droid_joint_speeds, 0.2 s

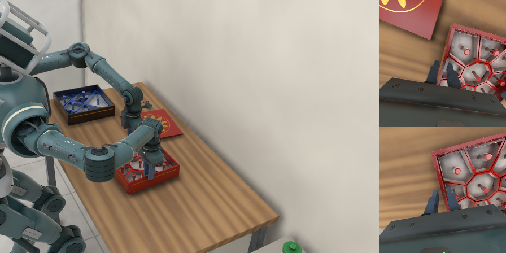R joints 116 70 -120 110 -83 82 34, 411 -350 71, 0 1 -100, -6 100 1, 21. L joints 105 -13 -111 65 -67 75 76, 448 -129 68, 0 0 -100, 6 -100 0, 21. Torso joints 300. Base. Camera -184 -1435 1103, 48 69 -55, 85 -52 9

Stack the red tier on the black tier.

[-0.13, 0.00, -0.04, 0.00, -0.09, -0.14, 0.01, 0.81, -0.10, -0.04, -0.07, -0.03, -0.06, -0.08, 0.01, 0.81, 0.000, 0.000, 0.000, 0.00]
